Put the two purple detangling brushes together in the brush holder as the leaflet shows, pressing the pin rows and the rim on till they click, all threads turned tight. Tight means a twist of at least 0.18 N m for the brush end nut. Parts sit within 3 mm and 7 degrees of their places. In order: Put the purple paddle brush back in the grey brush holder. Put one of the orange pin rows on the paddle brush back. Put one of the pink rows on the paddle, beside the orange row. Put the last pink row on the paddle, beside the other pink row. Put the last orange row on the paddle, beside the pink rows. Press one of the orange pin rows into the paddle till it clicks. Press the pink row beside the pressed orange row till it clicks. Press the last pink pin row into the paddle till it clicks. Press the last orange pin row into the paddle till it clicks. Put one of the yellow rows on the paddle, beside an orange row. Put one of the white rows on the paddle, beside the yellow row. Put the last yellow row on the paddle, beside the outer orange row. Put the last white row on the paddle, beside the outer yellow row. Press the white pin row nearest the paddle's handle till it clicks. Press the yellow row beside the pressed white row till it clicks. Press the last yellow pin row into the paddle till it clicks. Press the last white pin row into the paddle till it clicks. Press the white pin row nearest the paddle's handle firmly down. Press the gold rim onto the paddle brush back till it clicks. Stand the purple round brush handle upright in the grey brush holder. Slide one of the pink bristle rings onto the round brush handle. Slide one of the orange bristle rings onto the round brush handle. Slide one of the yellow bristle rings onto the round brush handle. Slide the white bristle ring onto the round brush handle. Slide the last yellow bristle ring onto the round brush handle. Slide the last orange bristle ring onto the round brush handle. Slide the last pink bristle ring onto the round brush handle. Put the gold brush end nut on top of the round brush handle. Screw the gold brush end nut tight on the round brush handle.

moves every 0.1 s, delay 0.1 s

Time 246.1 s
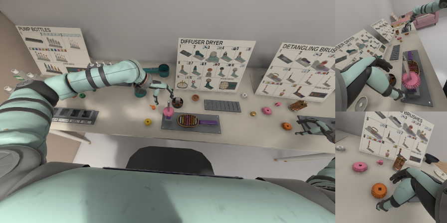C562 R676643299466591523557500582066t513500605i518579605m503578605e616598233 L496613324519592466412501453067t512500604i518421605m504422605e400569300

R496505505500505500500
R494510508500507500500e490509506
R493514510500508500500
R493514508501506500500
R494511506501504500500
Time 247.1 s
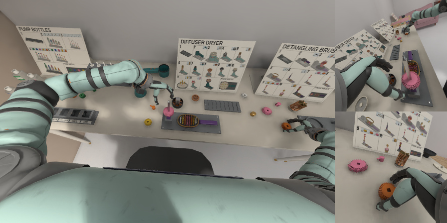C562 R673653305470591528567500574066t513500605i518579605m503578605e611603236 L496613324519592466412501453067t512500604i518421605m504422605e400570300

Rt500504500i500495500m500495501
hold
Rt500504500i500495500m500495500
Rt500504500i500495500m500495500
Rt500504500i500495500m500495500
Rt500504500i500495500m500495500
Rt500504500i500495500m500495500
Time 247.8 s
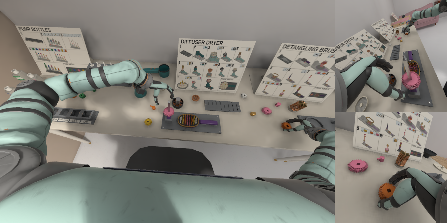C562 R673653305470591528567500574054t513505605i518571605m504574605e611603236 L496613324519592466412501453067t512500604i518421605m504422605e400570300

Rt500504500i500495500m499495500
Rt500504500i500495500m499495500
Rt500499500i501500500
Ri500501500m500495500
R499500498499500500500m500495500
hold
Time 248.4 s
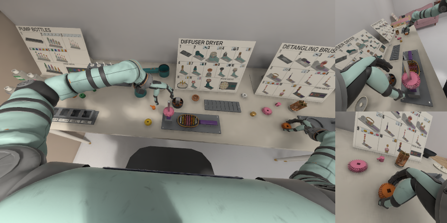C562 R673653305470591528567500574047t513508605i518567605m504568605e611603236 L496613324519592466412501453067t512500604i518421605m504422605e400570300

Rm500495500
hold
Rm499498501
Rt500508500i500495500m499499500
Rt501517498i500490498m500497499
Rt501522497i500487498m500494499
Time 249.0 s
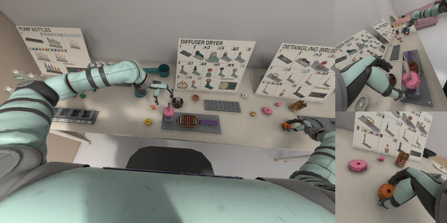C562 R673653305470591528567500574044t513509605i518565605m504566605e611603236 L496613324519592466412501453067t512500604i518421605m504422605e400570300

Rm500493499
Rt501521496i499486497m500490498
hold
hold
R499493498 L492499501
R499485498500499500500 L482500504
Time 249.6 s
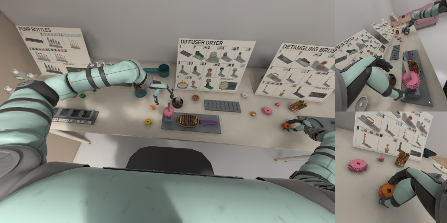C562 R673653305470591528567500574042t513510604i518564605m504566605e611603236 L496613324519592466412501453067t512500604i518421605m504422605e400570300

R498472498500495500500 L469502508
R498462498500492500500 L458503511
R499457497500488500500 L452503512
R500455497500484500500 L450504513
R500454496500482501500 L450504514
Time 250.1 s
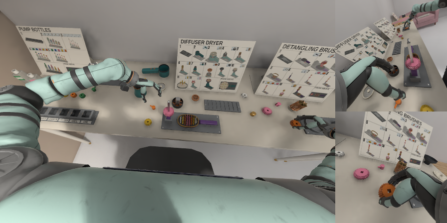C562 R673638304467592524558500581042t513510604i518564605m504565605e615599233 L478615330519592466412501453067t512500604i518421605m504422605e390568292

R500454496500482501500 L450504514
R500454496500482501500 L450504514
R499454496500481500500 L450504514
R499454497500481500500 L449504514
R499454496500482501500 L449504514
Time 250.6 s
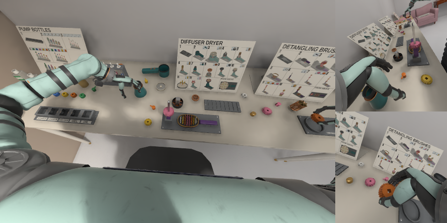C562 R672614302461592511528500596042t513510604i517564605m504565605e625585235 L451618338519592466412501453067t512500604i518421605m504422605e382566283

R495457497500483501500 L450504514
R488463498500484500500e507481510 L450504514
R475474499500487500500 L452504513
R463485501500490500500 L456503512
R454493503500492501500 L467501509
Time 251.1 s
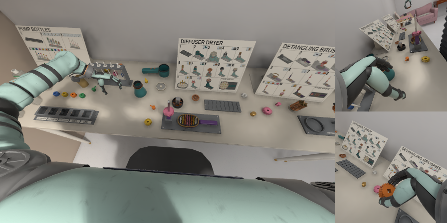C562 R667594301460592499498500600042t513510604i517564605m504565605e630574238 L423620346520592466412502453067t512500604i518421605m504422605e381566282

R448497504501493502500 L479501505
R446499503501493502500t500522496i500487498e491519486 L490500502
R447499503500493502500e491517490 L497499500
R447499504500493501500e492514493
R447500504500493501500e492513495
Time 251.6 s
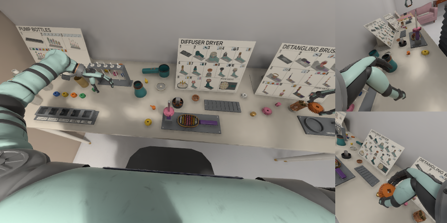C562 R640592303461592493484501599042t513510604i518563605m504565605e626584229 L413621349519592466412501453067t512500604i518421605m504422605e383566285

R447498504500493502500e493512498
R446499504500493502500e493511501
R446499504501493502500e493510503
R447498504501494502500e494509506
R447499504500494501500e494509509
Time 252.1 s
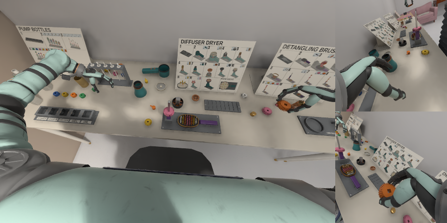C562 R611592305462592488471501596042t512510604i518563605m504565605e623590228 L413621349519592466412501453067t512500604i518421605m504422605e383566285

R446499504500493501500e494508513
R447498504501493501500e493508516
R447498504501494501500e493508519
R446498504500494502500e492507523
R446498504500493502500e490507526
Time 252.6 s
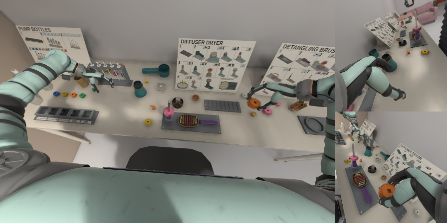C562 R582592308464592483459501591042t512510604i518563605m504565605e620594235 L413621349519592466412501453067t512500604i518421605m504422605e383566285

R447498504501493501500e488507529
R447498504501494501500e486507531
R447498504501494501500e483507533
R446498504501493501500e479506535
R446498503500493502500e476506536
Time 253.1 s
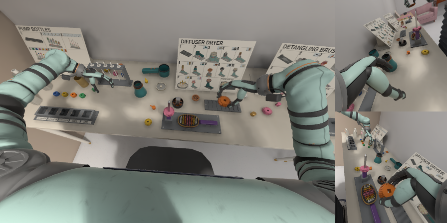C562 R553593310467592478448501585042t512510604i518563605m504565605e614596252 L413621349519592466412501453067t512500604i518421605m504422605e383566284

R447497503500494502500e472506536
R447497504501494501500e468505535
R447498504501493501500e465504534
R446498503501493501500e462503531
R447498503501494501500e461502528
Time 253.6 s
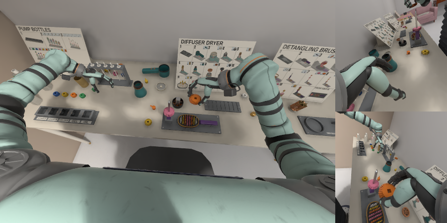C562 R525593313470592474437501578042t512510604i518563605m504565605e599598271 L413621349519592466412501453067t512500604i518421605m504422605e383566284

R453499503501495501500e463502521
R461502502500496502500e467504514
R475503500501497502500e478505506
R488503499501498501500e487505500
R496501499t502518497i499489498m500492498e493503499
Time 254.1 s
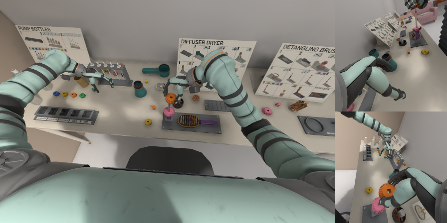C562 R502594314472591471430501571042t512510604i518563605m504565605e582599281 L413621349519592466412501453067t512500604i518421605m504422605e384566284

Rt501515498i499491498m500493499
hold
Rt501518497i499490498
Rt501520497i499489498m501492498
Rt501522497i499487498
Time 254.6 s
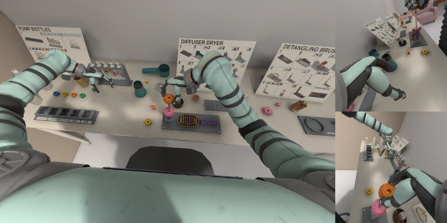C562 R501595315472591471429501571042t513510604i517564605m503565605e580600281 L413621349519592466412501453067t512500604i518421605m504422605e384566284

R502499499m501491498 L502498499
R502499498 L503497499
R502499498t501519497i500489498m500493498
Rt501516498i500491499
hold
